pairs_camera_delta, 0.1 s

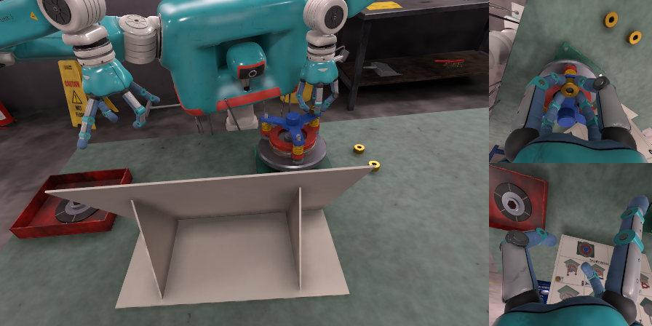R -243 -81 541, 9 76 65, 87 26 -41, 53, tips 0 -33 113, 92 0 112, 0 33 114, -96 0 108. L 184 -144 681, 9 76 64, 99 1 -15, 25, tips 0 17 124, 19 0 124, 0 -21 124, -19 0 124. Base. Camera 490, -9 -76 -64

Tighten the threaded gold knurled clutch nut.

R: position x=+0 y=+0 z=+0 thumb thumb_x=+0 thumb_y=+0 thumb_z=+0 index index_x=+3 index_y=+0 index_z=-3 middle middle_x=+0 middle_y=+1 middle_z=+0 ring ring_x=+1 ring_y=+0 ring_z=+0 | L: position x=+0 y=+0 z=+0 rotation rx=+0.8 ry=+3.8 rz=+3.4 grip=-18 thumb thumb_x=+0 thumb_y=-23 thumb_z=-17 index index_x=-33 index_y=+0 index_z=-26 middle middle_x=+0 middle_y=+34 middle_z=-26 ring ring_x=+34 ring_y=+0 ring_z=-26 | base forward=+0 left=+0 turn_left=+0.0
